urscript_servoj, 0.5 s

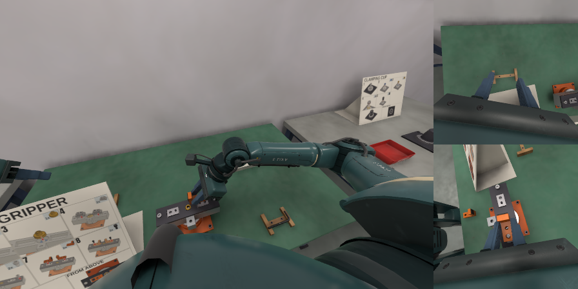R joints 56 44 -75 125 -108 62 -12, 341 -25 994, 3 57 -82, 100 -4 0, 21. L joints 109 85 -107 114 -94 62 13, 467 376 1104, 47 -15 -87, -30 -95 1, 48. Torso joints 493. Base. Head -17 43. Camera 108 -25 1426, 70 -22 -68, -29 -96 0
servoj([0.9819, 0.7651, -1.3023, 2.1881, -1.8848, 1.0890, -0.2117]) # right
rq_move(205) # right
servoj([1.8992, 1.4766, -1.8628, 1.9878, -1.6346, 1.0856, 0.2327]) # left
rq_move(145) # left
set_torso([0.493])
set_base([0.000, 0.000, 0.0000])
set_head([-0.2987, 0.7494])

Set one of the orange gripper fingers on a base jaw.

servoj([0.9692, 0.7677, -1.3170, 2.1643, -1.8592, 1.0786, -0.2968]) # right
rq_move(254) # right
